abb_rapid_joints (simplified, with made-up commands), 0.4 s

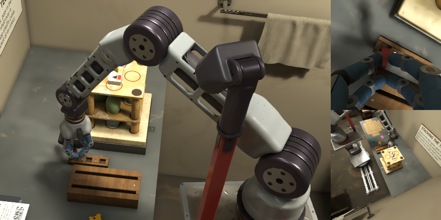R joints -56 57 91 0 32 126, 571 504 838, 0 0 -100, 34 -94 0, 6, tips 19 -11 147, 18 11 147, -18 7 146, -18 -7 146. Torso joints 511. Base. Camera -454 435 2054, 70 -13 -70, -10 -99 9
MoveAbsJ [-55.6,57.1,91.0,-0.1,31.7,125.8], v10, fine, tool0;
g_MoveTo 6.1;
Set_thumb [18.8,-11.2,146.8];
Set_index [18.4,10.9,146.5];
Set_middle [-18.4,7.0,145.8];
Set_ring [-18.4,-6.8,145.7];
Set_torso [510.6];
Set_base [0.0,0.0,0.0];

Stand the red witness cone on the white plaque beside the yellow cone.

MoveAbsJ [-55.5,47.2,92.9,-0.1,39.8,125.7], v300, fine, tool0;
g_MoveTo 0.0;
Set_thumb [18.9,-8.1,145.7];
Set_index [18.4,6.9,145.0];
Set_middle [-18.4,5.2,144.9];
Set_ring [-18.4,-5.0,144.8];
Set_base [0.2,0.0,0.0];
